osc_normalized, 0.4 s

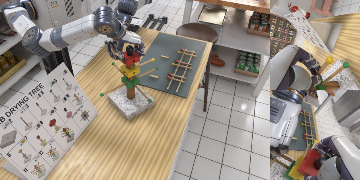R 663 -47 288, 0 0 -100, 17 98 0, 52, tips 15 13 124, 21 82 125, 4 78 125, -12 79 121, -28 87 110. L 568 -28 222, 38 -7 -92, 18 98 0, 4, tips 15 -37 124, 24 -56 125, 7 -56 125, -10 -43 56, -22 -42 51. Base. Camera 1229 -622 882, -48 52 -70, 73 68 1

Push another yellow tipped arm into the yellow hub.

[0.000, 0.000, 0.000, 0.000, 0.000, 0.000, 0.22, 0.000, 0.000, 0.000, 0.000, 0.000, 0.000, 0.000, 0.000, 0.000, 0.000, 0.000, 0.000, 0.000, 0.000, 0.000, 0.009, -0.002, -0.004, 0.000, 0.000, 0.000, 1.00, 0.000, 0.000, 0.000, 0.000, 0.000, 0.000, 0.000, 0.000, 0.000, 0.000, 0.000, 0.000, 0.000, 0.000, 0.000, 0.000, 0.000, 0.000]
